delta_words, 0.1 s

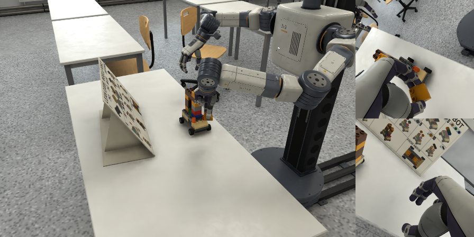R 50 531 1294, 0 100 0, -93 0 -38, 43, tips 15 17 124, 24 76 126, 7 76 125, -10 40 66, -21 39 60. L 100 558 919, -5 100 -8, -5 -8 -100, 26, tips 15 -26 124, 24 -67 125, 7 -67 125, -10 -41 58, -21 -40 53. Base. Camera 1455, -1 53 85, 100 2 0

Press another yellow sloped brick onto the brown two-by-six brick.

R right 0 open 1t500499500m500500500r500500500l500500500 L left 11 up 34 away 30 ccw 21 close 15t503469488i498517495m499516494r500499499l500499499 B500500500
